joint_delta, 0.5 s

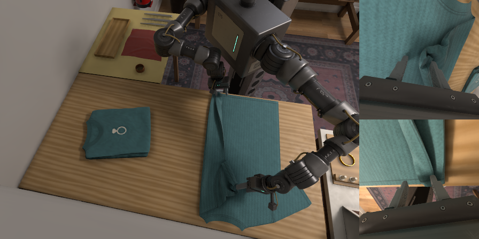R joints 84 -21 -101 117 -68 -7 -6, 186 122 38, -23 18 -96, 75 -60 -29, 50. L joints 98 99 -116 99 -45 11 -36, 391 610 38, 44 -24 -86, 68 -54 50, 50. Torso joints 687. Base. Camera 692 607 1016, -20 -41 -89, -88 48 -3

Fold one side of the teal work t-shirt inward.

R490511497499510495485500 L498479540515435475441505 B500500500
